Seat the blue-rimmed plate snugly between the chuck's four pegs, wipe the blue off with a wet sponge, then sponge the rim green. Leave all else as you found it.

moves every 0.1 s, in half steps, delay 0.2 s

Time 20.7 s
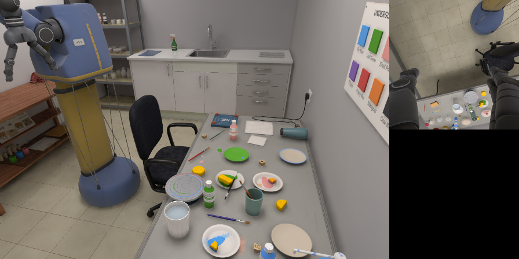C529 R325564505501600500556500583152t500408677i515590678m485590678e222456541

B503475506
B503476506
B503478506
B503479506
B502480506
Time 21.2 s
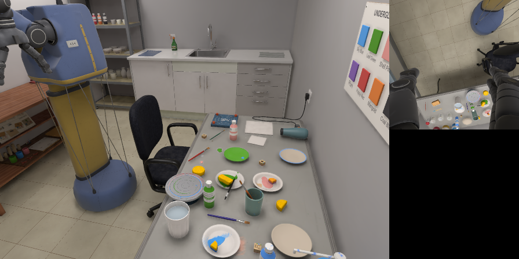C529 R324564494501600500554500584152t500408677i515590678m485590678e220456527

B502481505
B502483504
B502484504
B501486504
B501487504
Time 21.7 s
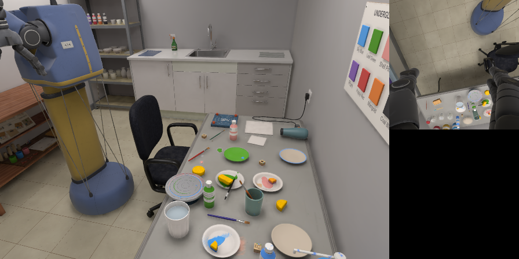C529 R323564485501600500552500585152t500408677i515590678m485590678e219456516

B502488503
B502490503
B501492502
B500493502
B500494502
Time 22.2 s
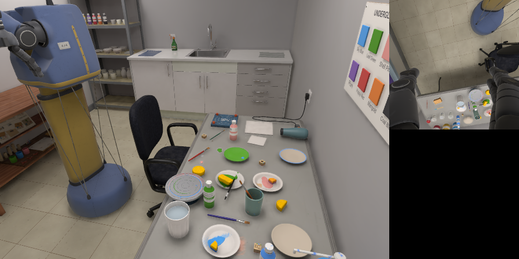C529 R323564480501600500551500586152t500408677i515590678m485590678e218456509

B501495501
hold
hold
B500498501
B502496503
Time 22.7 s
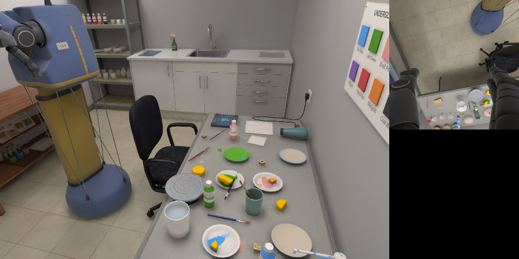C529 R322564478501600500551500586152t500408677i515590678m485590678e218456507

B505493504
B507489506
B509486508
B511482510
B513479512
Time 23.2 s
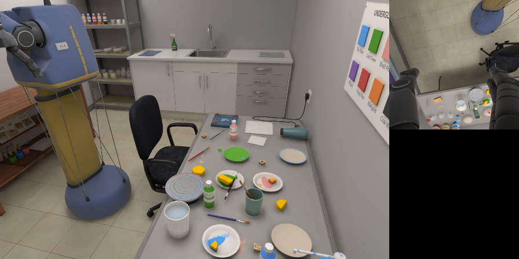C529 R326564475501600500549500587152t500408677i515590678m485590678e220456502

B515476514
B517473515
B519470517
B521467519
B522466519
